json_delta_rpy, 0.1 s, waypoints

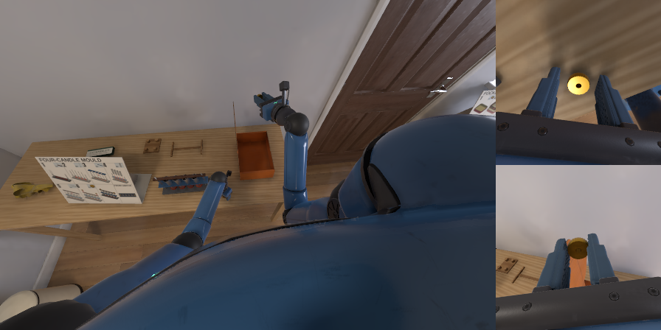R 588 -277 1299, 97 11 -23, 11 -99 1, 25. L 438 -18 816, 0 1 -100, -83 -56 0, 45. Base. Camera 92 -25 1739, 46 -18 -87, -37 -93 0

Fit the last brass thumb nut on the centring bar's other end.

{"right": {"position": {"x": -0.9, "y": -0.2, "z": -0.1}, "grip": 0.01}, "left": {"position": {"x": -0.2, "y": -0.1, "z": 0.1}, "rotation": {"roll": -0.1, "pitch": -0.1, "yaw": 0.0}, "grip": 0.06}, "base": {"forward": -0.7, "left": -0.3, "turn_left": 0.0}}
